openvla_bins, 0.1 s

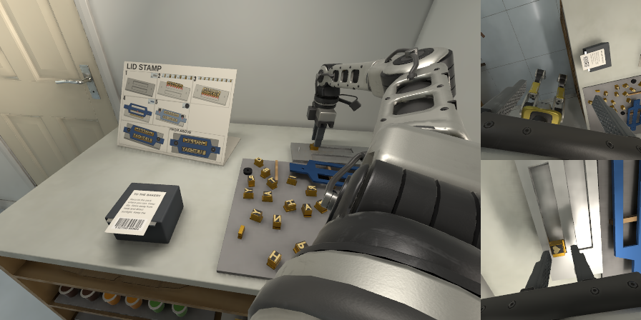R 257 -68 724, 0 82 58, -10 58 -81, 33. L -271 -88 128, 0 82 58, 58 -47 67, 110. Base. Head -55 35. Camera 1277, 0 -82 -58

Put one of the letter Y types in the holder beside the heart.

119 133 116 128 117 120 77 128 128 128 128 128 128 255 128 128 128 128 128
